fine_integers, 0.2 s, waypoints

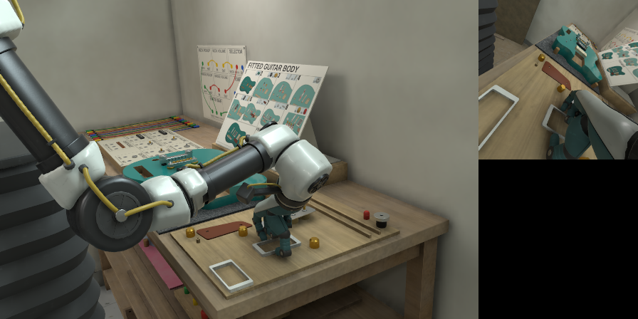R 448 -220 844, 0 0 -100, 24 97 0, 30, tips 16 16 107, 16 78 107, 6 43 74, -10 40 66, -21 39 59. Base. Camera -49 -795 1272, 57 76 -30, 78 -62 -7
44822,-21994,84447,3820,31174,8,2959,1568,1623,10694,1609,7814,10722,623,4348,7440,-997,4015,6585,-2136,3930,5944,0,0,0

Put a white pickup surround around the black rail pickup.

44793,-21980,84386,3687,31200,26,2942,1635,1642,10682,1612,7820,10718,623,4363,7415,-999,4016,6612,-2106,3930,5978,-20,9,-2
